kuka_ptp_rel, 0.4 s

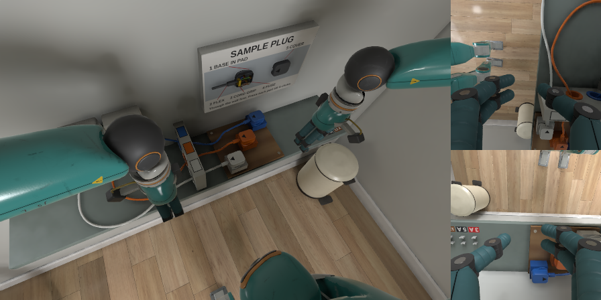R joints 122 77 -115 117 -71 67 136, 403 -250 150, 1 1 -100, -15 99 1, 40, tips 0 -29 146, 12 28 147, -12 28 147. L joints 123 62 -108 119 -69 65 75, 377 138 154, -1 0 -100, 100 5 -1, 30, tips 0 24 146, 12 -23 146, -12 -23 146. Torso joints 481. Base. Camera 212 94 633, 43 -21 -88, -35 -93 5

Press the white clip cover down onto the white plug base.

R: PTP_REL {A1 0.33, A2 1.45, A3 -0.32, A4 -0.29, A5 0.58, A6 0.92, A7 2.57}
R: GRIP(40.4)
L: GRIP(30.3)
